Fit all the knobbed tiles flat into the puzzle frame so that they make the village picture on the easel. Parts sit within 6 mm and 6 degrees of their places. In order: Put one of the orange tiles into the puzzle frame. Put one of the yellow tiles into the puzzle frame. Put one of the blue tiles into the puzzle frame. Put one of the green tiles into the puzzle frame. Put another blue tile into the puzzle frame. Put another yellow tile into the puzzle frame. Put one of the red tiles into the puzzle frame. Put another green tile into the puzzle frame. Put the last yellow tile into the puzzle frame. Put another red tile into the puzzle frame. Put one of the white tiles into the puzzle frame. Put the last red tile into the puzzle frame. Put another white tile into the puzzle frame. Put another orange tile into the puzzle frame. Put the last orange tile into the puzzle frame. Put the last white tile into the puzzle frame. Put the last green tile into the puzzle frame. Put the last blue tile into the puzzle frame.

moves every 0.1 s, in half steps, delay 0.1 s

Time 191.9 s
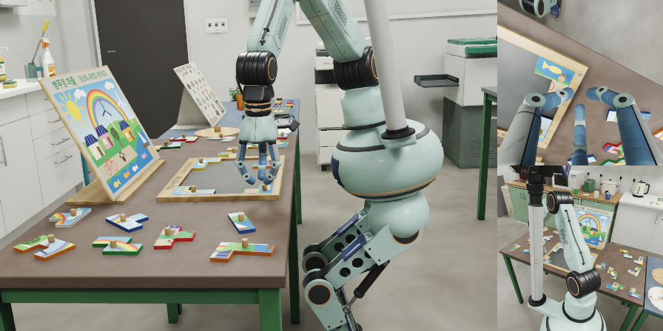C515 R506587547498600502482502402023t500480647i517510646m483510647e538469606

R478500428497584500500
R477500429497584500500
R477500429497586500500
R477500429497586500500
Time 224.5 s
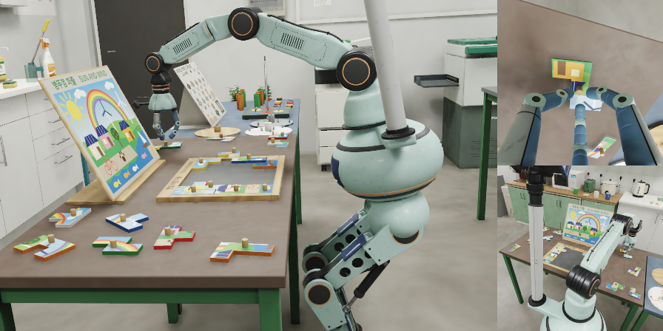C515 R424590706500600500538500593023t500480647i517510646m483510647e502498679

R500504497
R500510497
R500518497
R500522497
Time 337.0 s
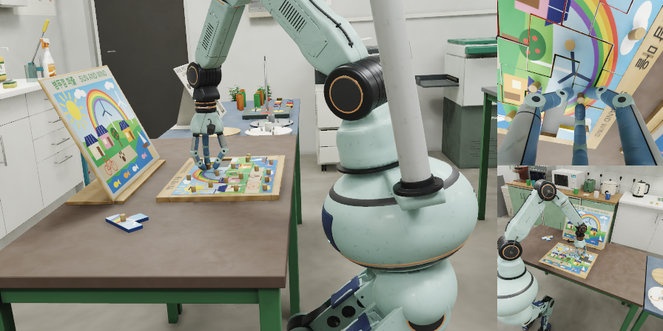C515 R470594612498600498405499530023t500480647i517510647m483510646e509466571

R497468493
R493470483500502500500
R482482457500504500500
R470496429500508500500
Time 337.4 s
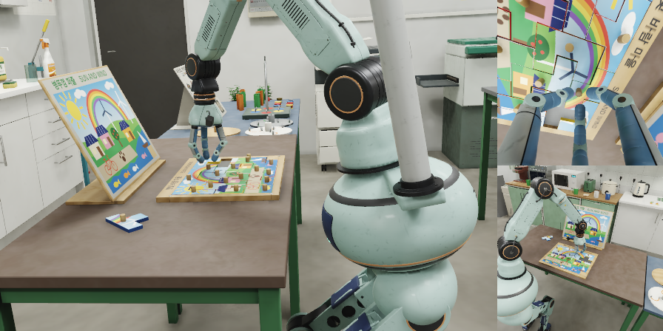C515 R469588611498600498405498531023t500480647i517510647m483510646e512463568

R459500406500510500500
R455500396498512499500
R454500390498512499500
R454500390500512500500
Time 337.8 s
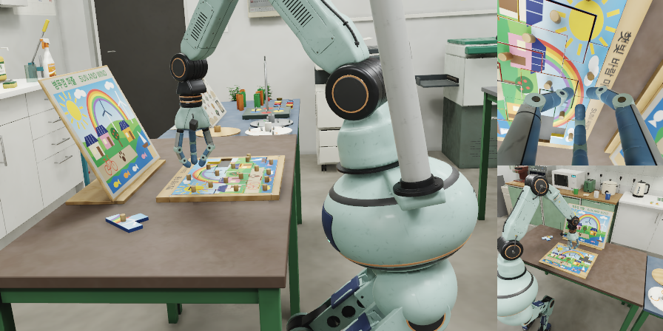C515 R462587594498600499407499536023t500480647i517510647m483510646e510460559

R454500390500512500500
R454500390498510499500
R454500390497510500500
R454500390499512502500
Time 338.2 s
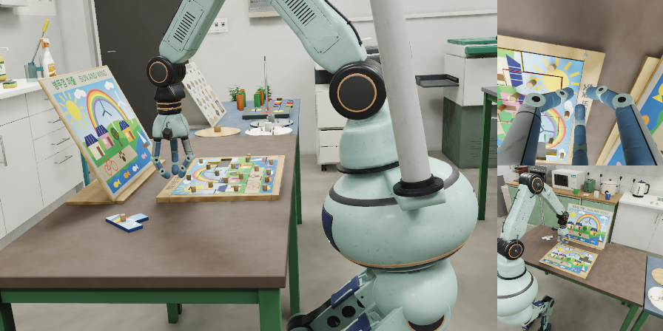C515 R452587570499600500411499545023t500480647i517510647m483510646e507460549

R453500392500512500500
R452500389498512499500
R455500391497512500500
R454500393497512500500
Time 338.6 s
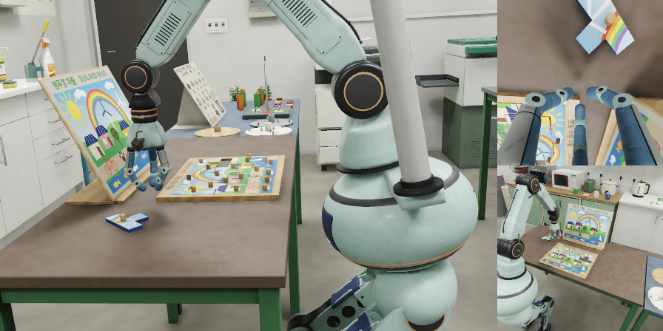C515 R441587543500600501415500553023t500480647i517510647m483510646e503463540

R459500403498510499500
R467502419500508500500
R479508448499506502500
R489514475
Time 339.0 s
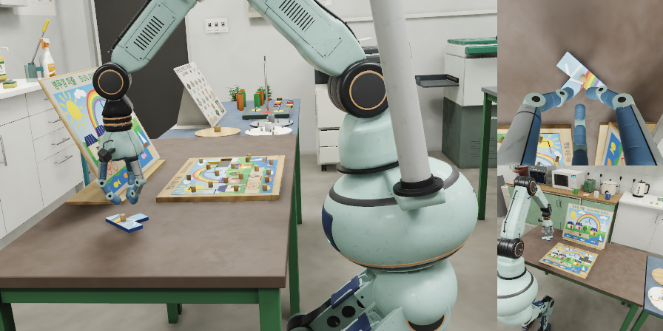C515 R433587524500600501419500559023t500480647i517510647m483510646e497468531

R494514491
R498510499
R500506500
R502502501500502500500
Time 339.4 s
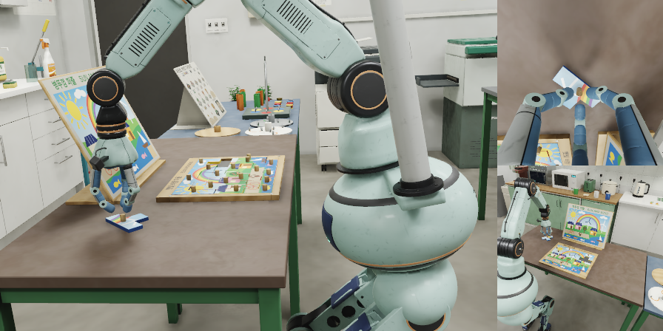C515 R430590518500600500421500561023t500480647i517510647m483510646e495470530

hold
hold
R502504501
R502508504
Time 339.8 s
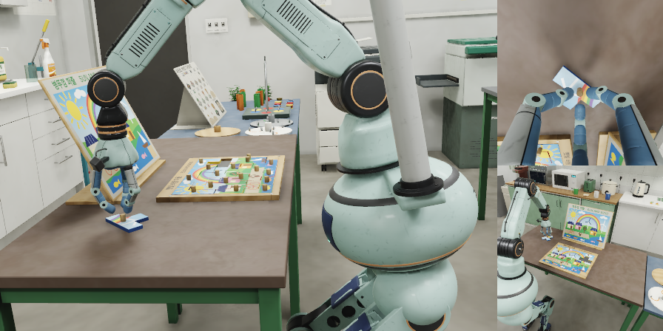C515 R431590518500600500421500562023t500480647i517510647m483510646e495470530

R502516504
R502520501
R500518500
R500514500
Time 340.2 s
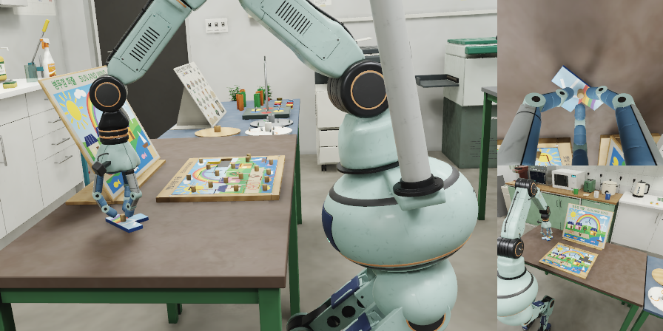C515 R431593519500600500421500562023t500480647i517510647m483510646e494471530

R500508500
hold
hold
Rt500505500i495497500m504498500
hold
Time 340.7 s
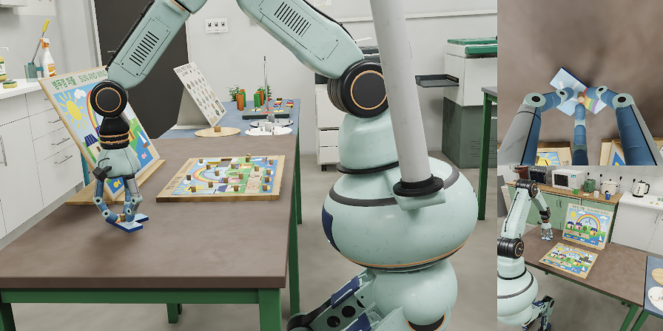C515 R431595519500600500421500562023t500480647i517510647m483510646e493472530

Rt500505500i495497499m504498500
Rt500505500i495497499m504498500
Rt500505500i495497500m504498500
Rt500505500m504497500
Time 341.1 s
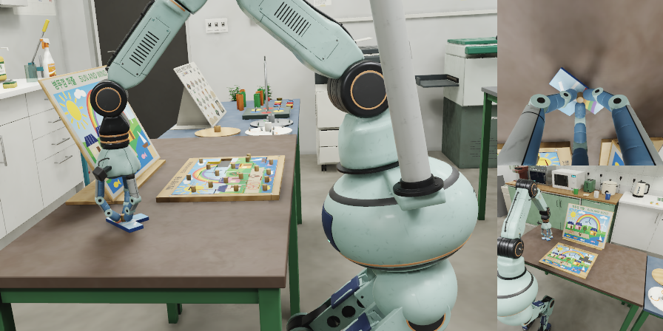C515 R431595519500600500421500562012t500486647i512507647m487507647e493472530

Rt500503498i496498498m504498498
Rt500509495i489493492m511493493
Rt500515491i482489486m518489487
Rt500516491i480489486m519489487
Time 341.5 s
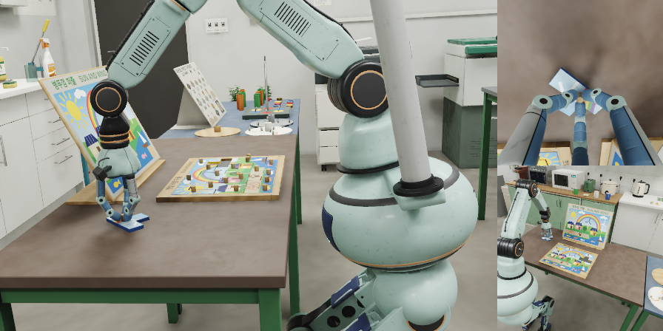C515 R431595519500600500421500562008t500488647i510506647m489506647e493472530

Ri481489487
R500492500
R500482500
R500466500
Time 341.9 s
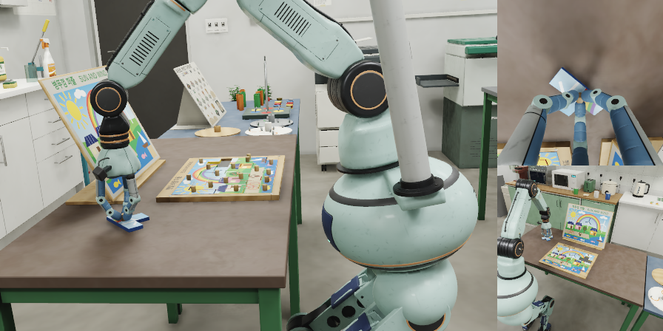C515 R431595519500600500421500562006t500489646i509505646m490506646e493472530

R502452504500496500500
R508456516500488500500
R516468536500476500500
R527484564501458498500
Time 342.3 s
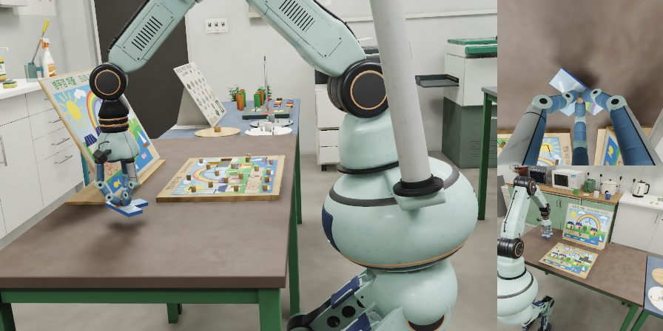C515 R431587519499600500420499559006t500489646i509505646m490506646e498467531

R539496590501446498500
R546500603501440498500
R549498607500436500500
R551500611501434498500
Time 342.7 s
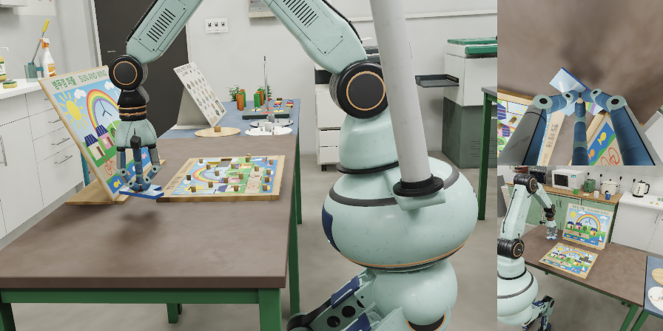C515 R439584538500600500403500524006t500489646i509505646m490506646e504462538

R549500607503436500500
R549500610503436500500
R549500610503436500500
R549500610503436500500
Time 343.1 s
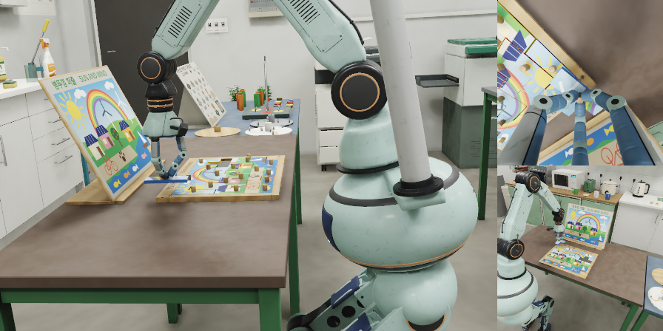C515 R450584562499600499403499475006t500489646i509505646m490506646e509459547

R549500610501436498500
R549500610501436498500
R549500610503436500500
R549500610503436500500i482488487
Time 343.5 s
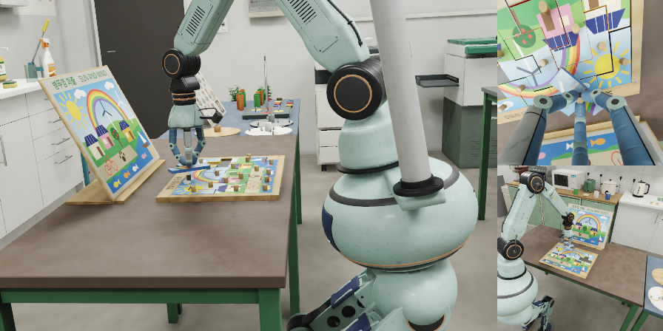C515 R461584586499600499426499432006t500489646i509505646m490506646e513458556

R549500610504436498500
R549500612504434498500
R547500608503436500500
R542502595501442498500
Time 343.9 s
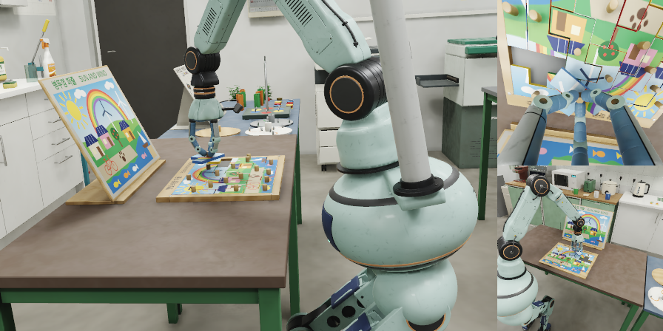C515 R471584608500600499462499408006t500489646i509505646m490506646e515460566

R536504580503448500500
R522516551503464500500
R511530525501482498500
R503530510501492498500
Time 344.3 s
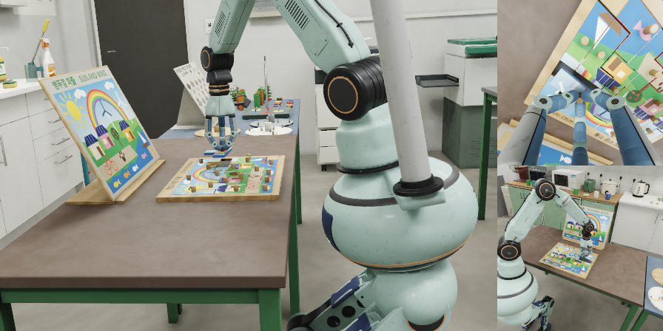C515 R479585627499600499502499400006t500489646i509505646m490506646e516464575

R500524503
R500514500
hold
hold
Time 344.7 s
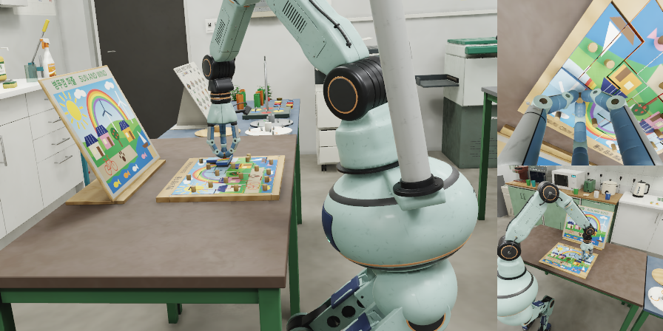C515 R480591629500600499508499400006t500489646i509505646m490506646e514467578

hold
R500500497503498502500
R498500496508496503500
R498502499
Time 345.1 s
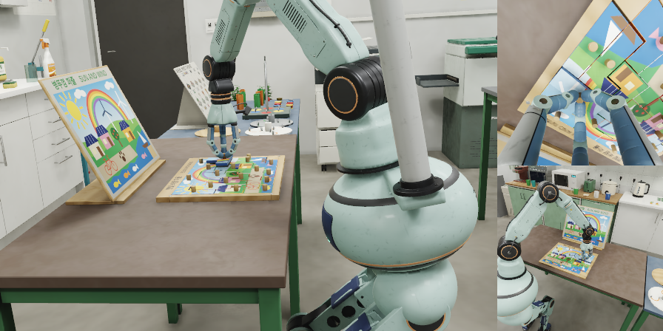C515 R480591629499600501509501400006t500489646i509505646m490506646e514466578

R500504500
R500508500
R500510500
R500510500
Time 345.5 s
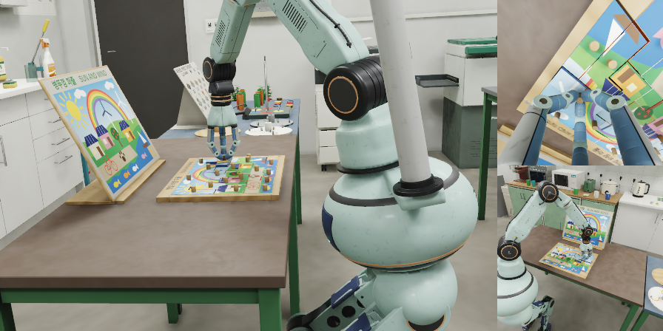C515 R480592629499600503509503400006t500489646i509505646m490506646e514466577

R500510500
hold
hold
hold
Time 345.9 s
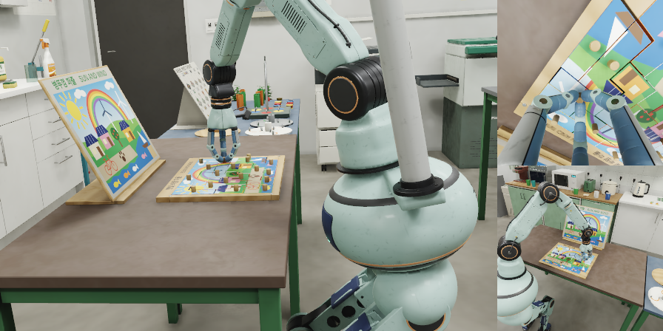C515 R480594629499600503509503400006t500489646i509505646m490506646e513467578

Rt500508496i491494495m509494495
Rt500499500i499500500m501500500
Rt500498500i502501500m498501500
Rt500496500i503502500m497502500
Rt500494499i506503499m495503499
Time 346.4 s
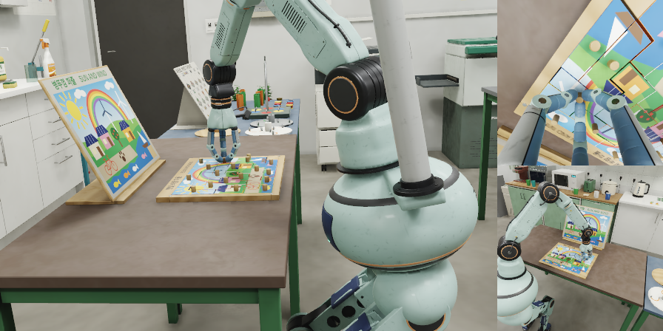C515 R480594629499600503509503400010t500487647i511506647m488507647e513467578

Ri506503500m495503500
Rt500497500i504502500m497502500
hold
R500496500
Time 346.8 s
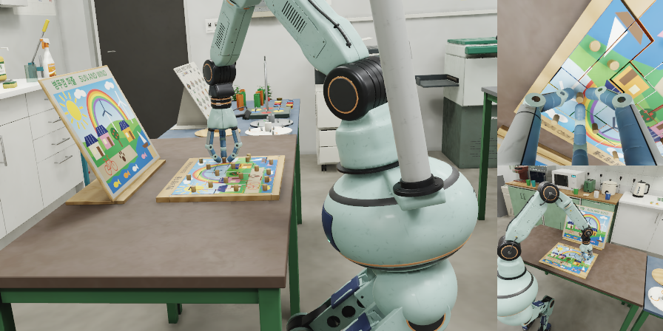C515 R480594629499600503509503400022t500481646i516509646m484510646e513467578

R500486500
R500464500
R501436498
R501416491
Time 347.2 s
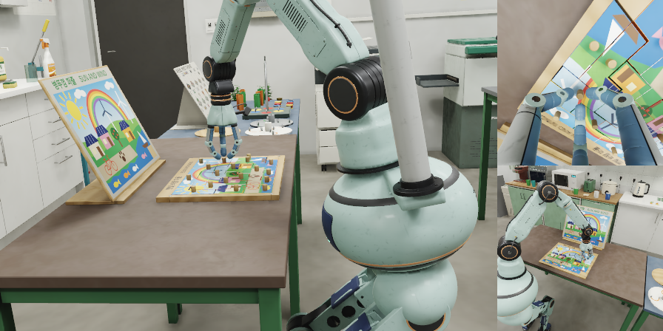C515 R480590629499600503509503400022t500481646i517509646m483510646e514465576

R502406477498500499500
R503402458
R506402437496500499500
R506406430
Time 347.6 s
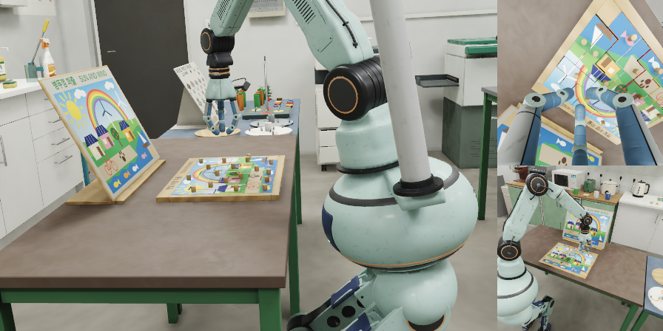C515 R480570624499600503509503400022t500481646i517509646m483510646e522456565

R507410433497500498500
R506428447495500496500
R504456471
R499478487
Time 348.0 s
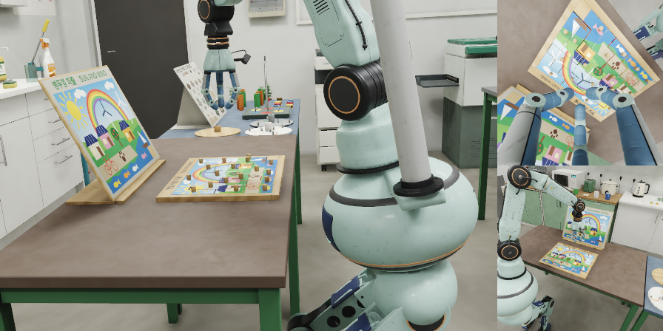C515 R482552611499600502509502400022t500481646i517509646m483510646e533448551

hold
hold
hold
hold
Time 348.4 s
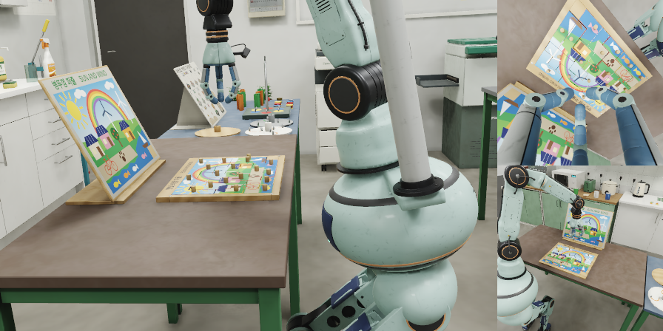C515 R482548608500600500509500400022t500481646i517509646m483510646e534447549

hold
hold
hold
hold
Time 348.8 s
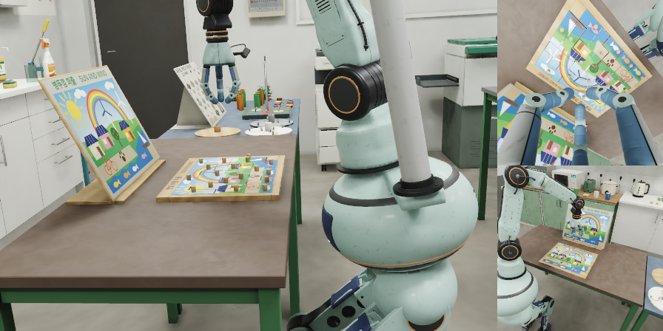C515 R482548608500600500509500400022t500481646i517509646m483510646e534447549

hold
hold
hold
hold
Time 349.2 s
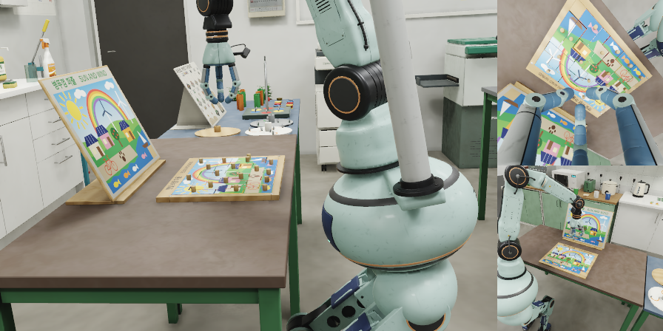C515 R482548608500600500509500400022t500481646i517509646m483510646e534447549

done
